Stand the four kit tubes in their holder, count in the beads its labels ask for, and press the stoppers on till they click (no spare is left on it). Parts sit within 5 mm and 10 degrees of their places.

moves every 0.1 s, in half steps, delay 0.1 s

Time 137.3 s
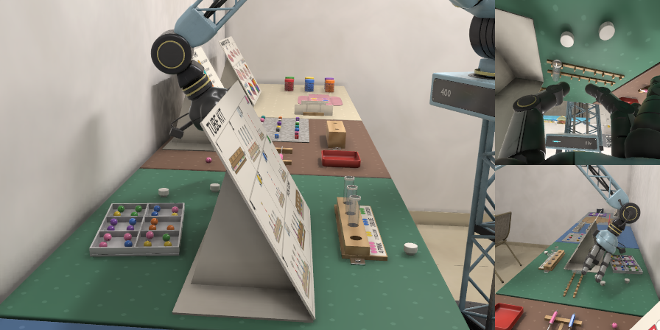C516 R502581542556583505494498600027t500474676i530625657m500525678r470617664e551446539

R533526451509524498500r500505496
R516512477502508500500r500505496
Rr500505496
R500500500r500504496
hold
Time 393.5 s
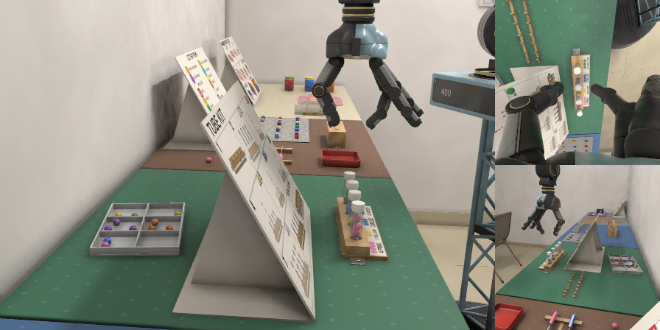C516 R551548517501600500598499479048t500463676i530622659m500535678r470613667e597397584

R500494500i500502498
hold
hold
hold
hold
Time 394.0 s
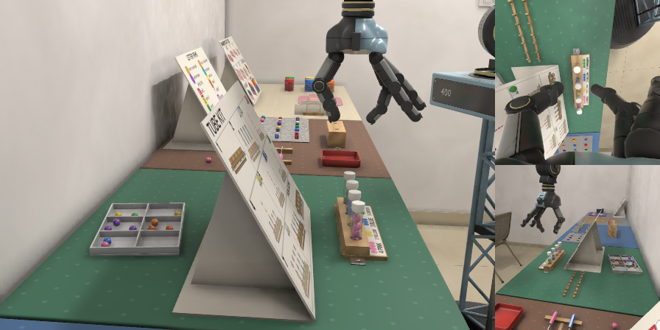C516 R551547517502600500598498479048t500463676i530625657m500535678r470613667e598397585

hold
hold
hold
hold
hold
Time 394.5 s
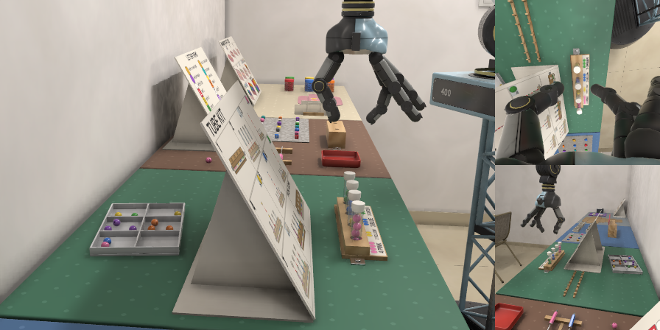C516 R551547517502600500598498479048t500463676i530625657m500535678r470613667e598397585

done
